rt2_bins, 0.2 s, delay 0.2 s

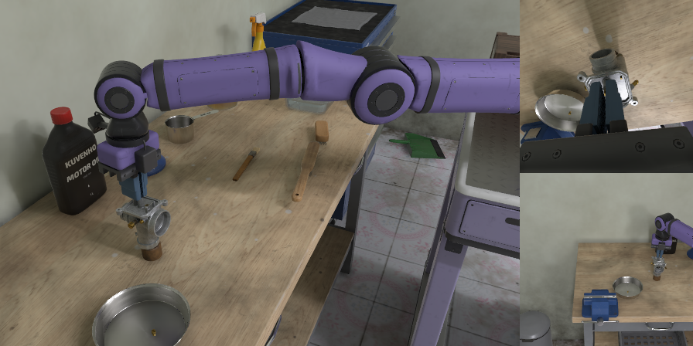R 721 -817 152, 3 -5 -100, -99 12 -4, 4. Camera 1234 -332 622, -76 -35 -55, -42 91 -1

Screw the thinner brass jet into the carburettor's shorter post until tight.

0 128 128 127 133 124 45 239
